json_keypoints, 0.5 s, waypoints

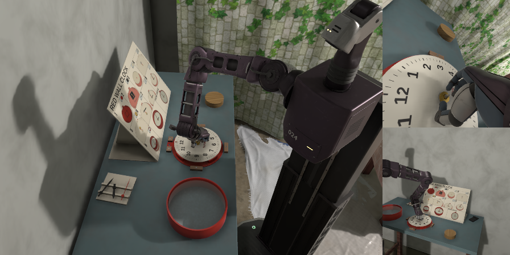R 168 -420 26, 0 0 -100, -96 -29 0, 14, tips 14 21 90, 15 57 92, 5 37 62, -8 33 56, -18 33 50. Base. Camera 756 319 1092, -42 -56 -72, -81 59 1
{"arm": {"points": [167.7, -420.2, 146.1, 183.8, -415.0, 26.1, 151.3, -424.8, 26.1], "thumb": [13.7, 20.5, 90.1], "index": [14.5, 57.5, 91.5], "middle": [5.1, 36.7, 62.0], "ring": [-8.5, 33.5, 55.7], "little": [-18.0, 33.1, 50.2]}, "base": [0.0, 0.0, 0.000]}

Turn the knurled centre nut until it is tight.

{"arm": {"points": [166.8, -419.7, 146.1, 180.5, -415.1, 26.1, 152.8, -423.5, 26.1], "thumb": [14.3, 21.1, 90.3], "index": [15.6, 48.9, 91.7], "middle": [5.1, 37.1, 61.7], "ring": [-8.6, 34.3, 55.2], "little": [-17.3, 33.3, 49.7]}}
